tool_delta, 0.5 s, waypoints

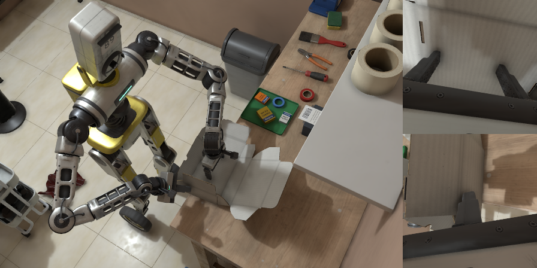R -184 1493 631, 69 70 19, -16 40 -90, 0. L -76 1545 751, 1 100 0, -49 0 -87, 100. Base. Camera 1560, -7 86 50, 100 9 0

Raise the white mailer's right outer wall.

R555501427502499500501 L497498508502499502501 B500500500
